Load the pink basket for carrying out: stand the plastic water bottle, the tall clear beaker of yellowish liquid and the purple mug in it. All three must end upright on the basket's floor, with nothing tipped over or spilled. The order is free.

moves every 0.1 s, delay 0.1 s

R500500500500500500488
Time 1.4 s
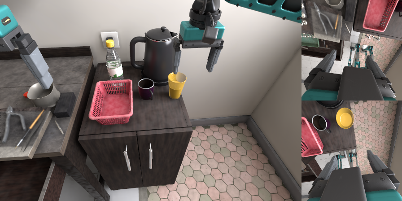C546 R531568347500600500599500511094e591522306 L437550306500600500599500511094e390482251

R496503503501502500500 L494500497
R489509508502506500500 L485500492
R481515514504510500500 L474500486
R476520519506513500500 L465500482
R474523521507514500500 L467500482
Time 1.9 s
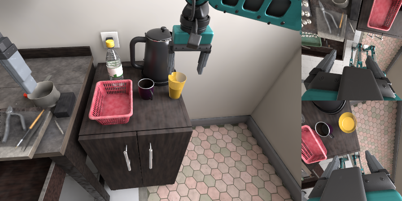C546 R525573352500600504600500500082e587523308 L428550302500600500599500511094e385485245

R473524522507515499500 L475501486
R473524522507516499500 L486500493
R473523522507516499500 L494500498
R473523522507515498500
R473523522507515498500 L500500500
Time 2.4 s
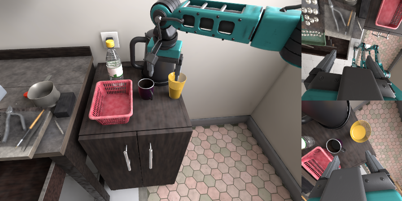C546 R510586363505599516596500471082e570528313 L419550297500600500599500511094e378493236

R473523521507515498500
R474523521507515497500
R478519517505512497500
R484514513504509498500
R491508508503506499500
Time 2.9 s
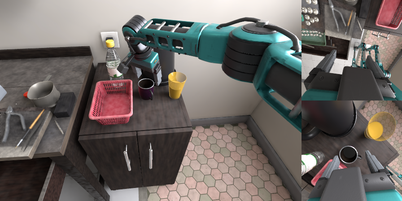C546 R497597373515596523585499447082e545534313 L419550297500600500599500511094e378493236

hold
hold
hold
R500501501
R500509500
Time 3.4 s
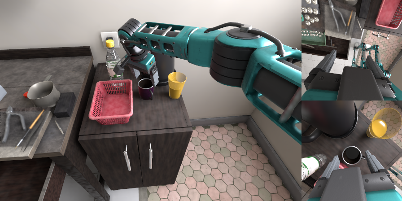C546 R495599375517596524583500444082e539536311 L419550297500600500599500511094e378493236

R500517500
R500520501
R499517500500500500460
R499511500500500500460
R500505500500500500460
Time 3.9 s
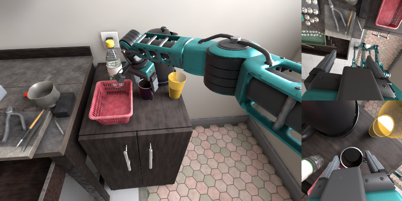C546 R495607375517596524583500444080e536540310 L419550297500600500599500511094e378493236

R500502500500500500460
R500501500500500500460
R500501500500500500490
R500501500500500500490
R500501500500500500490
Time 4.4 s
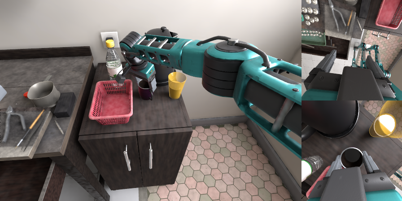C546 R495608375517596524583500444065e536540310 L419550297500600500599500511094e378493236

hold
hold
hold
R500491500500498501500
R500479500500496501500
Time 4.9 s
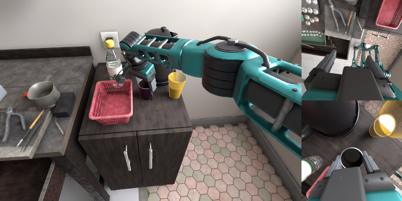C546 R495607375517596524583499445065e535540310 L419550297500600500599500511094e378493236

R500465501500491500500
R498458500500487500500
R496460497500487500500
R491469493500488500500
R484480487500488500500
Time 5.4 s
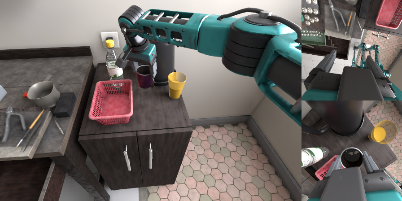C546 R493589374511596527592500462065e544531313 L419550297500600500599500511094e378493236

R477489480500488500500
R470496473500486500500
R464500468500483500500
R461501466500482500500
R461501466500483500500
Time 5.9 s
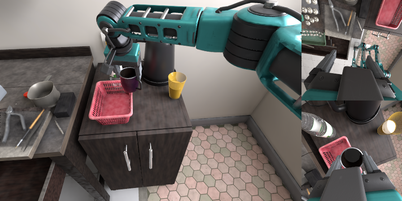C546 R478585360503596529599500489065e544528313 L419550297500600500599500511094e378493236

R463501468500484500500
R466501471500485500500
R475501478500488500500
R484500485500492500500
R492500493
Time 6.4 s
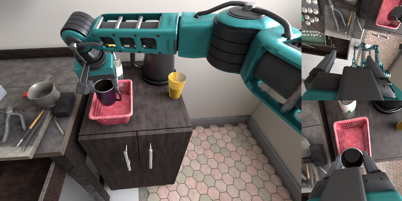C546 R461585345495595530599500516065e535528311 L419550297500600500599500511094e378493236

R497500498500499500500
R500500500
hold
R500501500
R500509501
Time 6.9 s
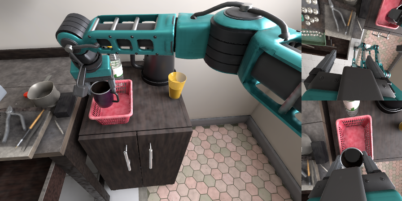C546 R460586344495595529598500518065e534528310 L419550297500600500599500511094e378493236

R500519501
R500530500
R499537499
R499532499
R499523499
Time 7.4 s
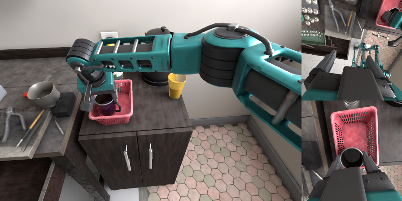C546 R459600344495595529598500517065e533534309 L419550297500600500599500511094e378493236

R499516499
R500512499
R500506500
R500501500
hold
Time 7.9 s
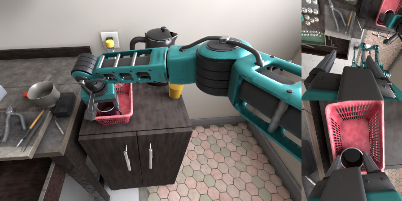C546 R459607344495595530598500518065e531539308 L419550297500600500599500511094e378493236

hold
R500501500499500500510
R500501500499500500504
hold
R500500500
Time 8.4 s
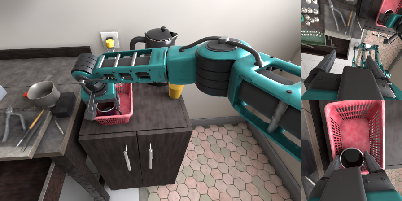C546 R459607344495596529598500518070e531539308 L419550297500600500599500511094e378493236

R500495500
R500486500
R504479502
R511479505500502500500
R521482510500504500523
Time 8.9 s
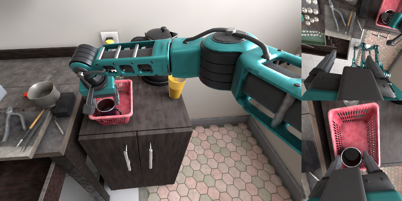C546 R461600344495596529599500517069e533536309 L419550297500600500599500511094e378493236

R534485517500505500500
R543489521500506500500
R547491522500507500500
R547493522500507500500e539497503
R548493523500506500500e535499502
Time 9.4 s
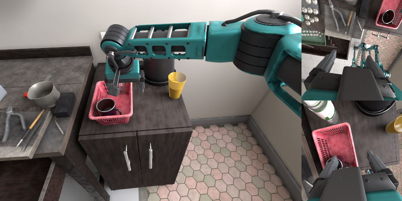C546 R481593354498595530600500506092e549531313 L419550297500600500599500511094e378493236

R548493523500506500500
R548493523500507500500
R547494523500507499500
R547494523500506499500
R547495522500506500500
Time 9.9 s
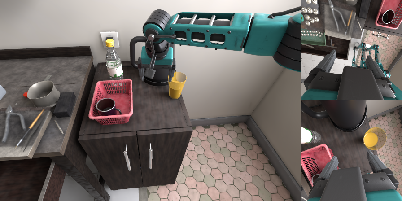C546 R507590368502595530600500494092e567529313 L419549297500600500599500511094e378493236

R545497521500506500500
R536501517500505500500
R522506511500504500500
R512507505
hold
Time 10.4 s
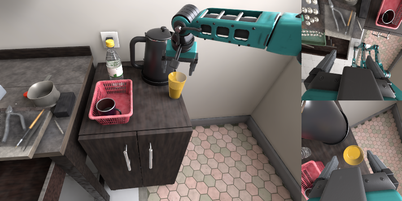C546 R526590377504596529599500485092e578529311 L419549297500600500599500511094e378493236

R501501500
hold
hold
R500510500
R500519500
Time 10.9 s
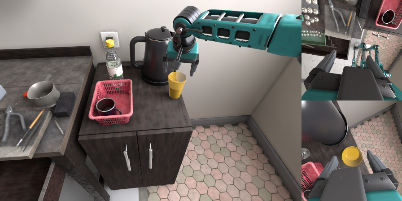C546 R526591377504595529599500485092e578530311 L419549297500600500599500511094e378493236

R500521500
R499517500500500500460
R499511500500500500460
R500506500500500500460
R500502500500500500460
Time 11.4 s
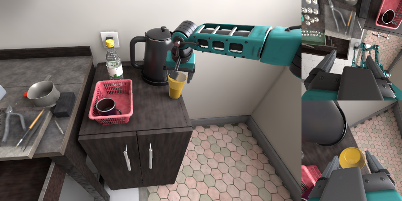C546 R526600377504596529599500485079e577534311 L419549297500600500599500511094e378493236

R500500500500500500460
R500500500500500500490
R500500500500500500490
R500500500500500500490
hold
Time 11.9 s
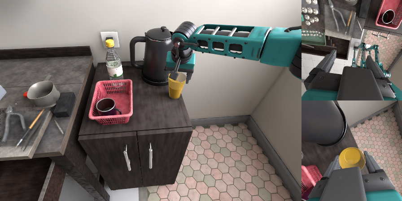C546 R526600377504596529599500485073e577534311 L419549297500600500599500511094e378493236

hold
hold
R500491499
R497483499
R488477497
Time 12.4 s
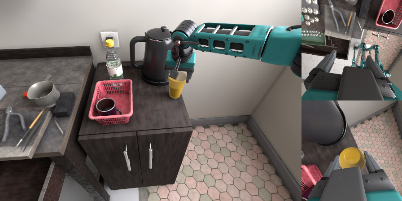C546 R526598376504596529599500485073e577534311 L419549297500600500599500511094e378493235

R477477493
R466478489
R457480486
R453482485
R452482485
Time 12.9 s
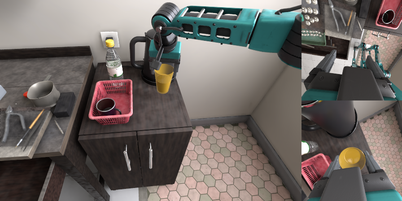C546 R509587371505596529599500485073e569528313 L419549297500600500599500511094e378493236

R452482485
R453482484
R453482484
R454483485
R459487487
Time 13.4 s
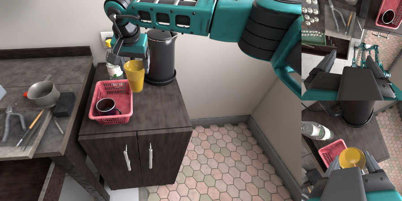C546 R483577362505596529599500485073e549524313 L419549297500600500599500511094e378493236

R466491489
R478499493
R489505496
R496506499
hold
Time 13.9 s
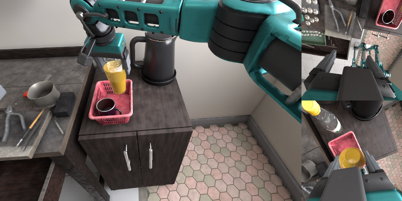C546 R470576358505596529599500485073e535523310 L419549297500600500599500511094e378493236

hold
hold
R500509500
R500521500
R500534500
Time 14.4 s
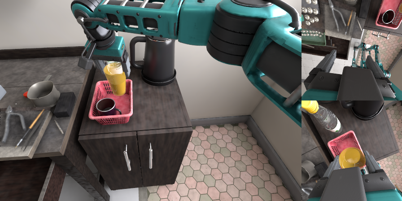C546 R470579358504596529599500485073e535524310 L419549297500600500599500511094e378493236

R501539500
R500535500
R500526499
R500517499
R500512500
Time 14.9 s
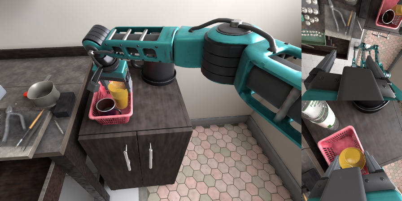C546 R470597357504596529599500485073e534533310 L419549297500600500599500511094e378493236

R500506500
hold
hold
hold
R500501500500500500510
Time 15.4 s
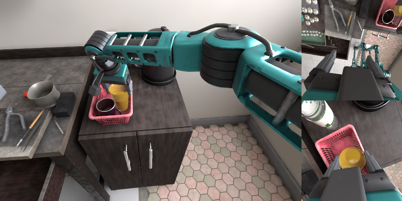C546 R470599358504595529599500485073e533535310 L419549297500600500599500511094e378493236

hold
hold
hold
R500494500
R500483500
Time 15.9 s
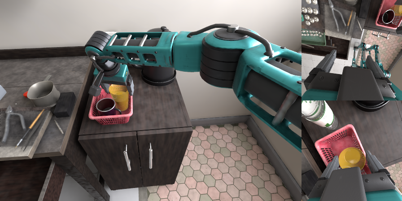C546 R470599358504595529599500485083e533535310 L419549297500600500599500511094e378493236

R500474503503498499500
R499468507509494499500
R497467513513490499500
R495469519515489499500
R493472525515490499471
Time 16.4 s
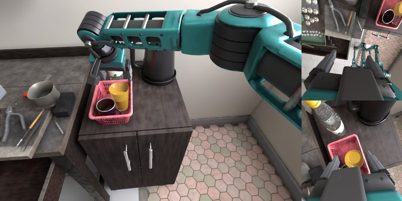C546 R469584362501590543600501496083e536527311 L419549297500600500599500511094e378493236

R492475529515490500500
R492478531515490500500
R492481532515490501500
R490482532515489502500
R490483533515489503500
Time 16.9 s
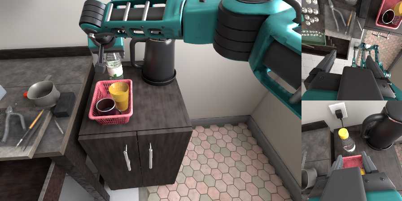C546 R464571378490574566599500515054e536522311 L419549297500600500599500511094e378493236

R490483533515490504500
R489483532514490504500
R490484529513491504500
R492487524511492503500
R495492515507495502500
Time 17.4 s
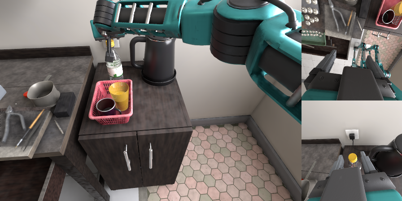C546 R459562395472554579594500533054e535523310 L419549297500600500599500511094e378493236

R498497506503498502500
R499500501501499501500
hold
R500500500
R500505500
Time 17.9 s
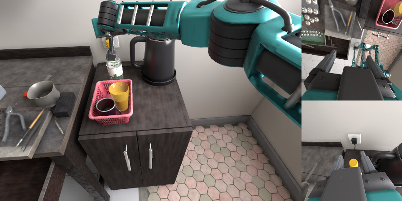C546 R458561398469550581593500536054e534524310 L419549297500600500599500511094e378493236

R500516500
R500523500
R500522499
R501516499500500500460
R500510500500500500460
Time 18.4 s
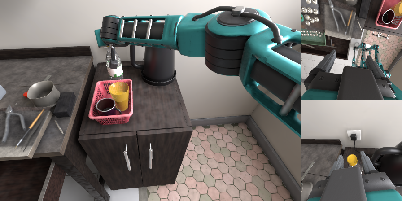C546 R458570397469550581593500536054e534528310 L419549297500600500599500511094e378493236

R500504501500500500460
R500501499500500500460
R500500499500500500460
hold
hold
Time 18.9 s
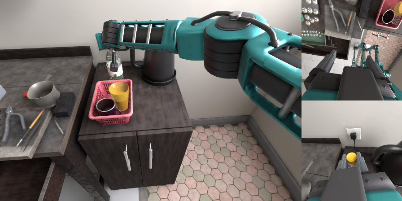C546 R458571397468550581593500536031e533530310 L419549297500600500599500511094e378493236

hold
hold
R500489500
R500476500
R500459500
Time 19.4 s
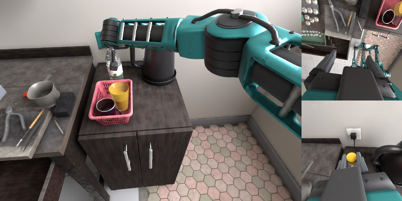C546 R458569397469550580593500536030e534529310 L419549297500600500599500511094e378493235

R500452498
R499455493
R497463485
R495472473
R494478462e516483501
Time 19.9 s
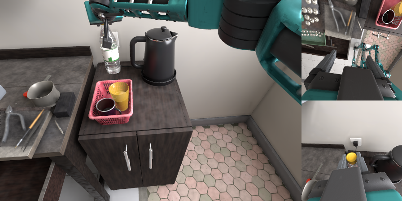C546 R457548393469550581593500536030e537517310 L419549297500600500599500511094e378493235

R493483456
R493485458
R494488467
R496492477
R498495489
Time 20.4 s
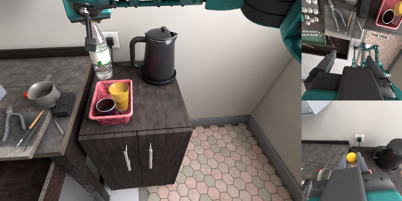C546 R454540372468550581593500537030e543509310 L419549297500600500599500511094e378493236

hold
hold
hold
R500509499
R500520499
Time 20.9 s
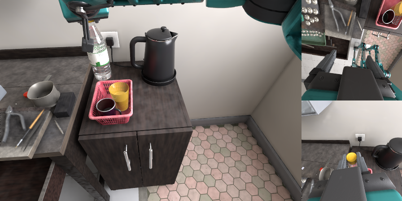C546 R454540370469550581593500536030e543508310 L419549297500600500599500511094e378493235

R500532499
R500540499
R501543498
R503540497
R503532497
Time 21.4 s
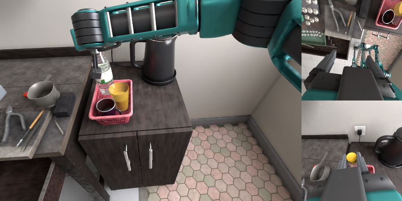C546 R454560370469550581593500536030e542516312 L419549297500600500599500511094e378493235

R503522498
R501514498
R501510498
R500505499
hold
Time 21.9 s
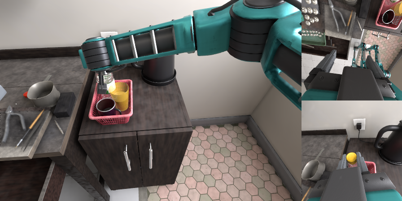C546 R455571369469550581593500536030e542523312 L419549297500600500599500511094e378493235

hold
R500500500500500500514
hold
hold
hold
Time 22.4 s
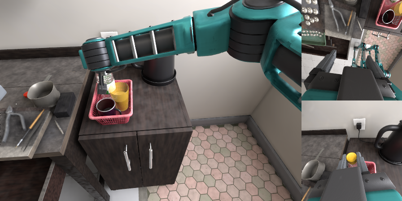C546 R455571369469550581593500536035e542523312 L419549297500600500599500511094e378493236

hold
hold
R500495500
R500486500
R501481498
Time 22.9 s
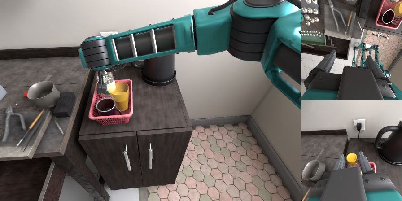C546 R455569369469550581593500536044e542523312 L419549297500600500599500511094e378493236

R504483496
R510485489500500500540
R517482479500500500540
R523480470500500500540
R527479466500501500538
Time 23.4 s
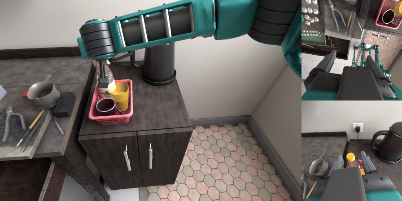C546 R460559362468550581593500537060e548516313 L419549297500600500599500511094e378493236

R525482469
R518487477500500500500
R510493487
R504497495
hold
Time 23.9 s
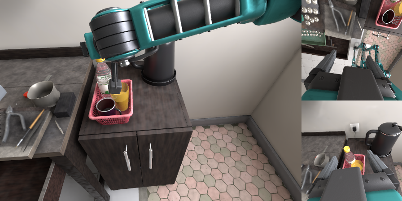C546 R470552350468550581593500536094e559509312 L419549297500600500599500511094e378493236

hold
hold
hold
hold
hold
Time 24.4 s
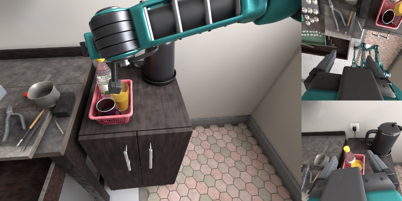C546 R470552350468550581593500536094e559509312 L419549297500600500599500511094e378493236

hold
hold
hold
hold
hold
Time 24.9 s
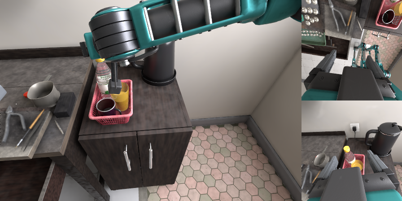C546 R470552350468550581593500536094e559509312 L419549297500600500599500511094e378493236

hold
hold
hold
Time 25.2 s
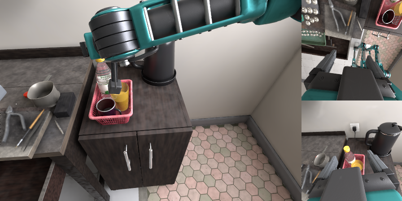C546 R470552350468550581593500536094e559509312 L419549297500600500599500511094e378493236

hold
R501500500
hold
R500500500
done
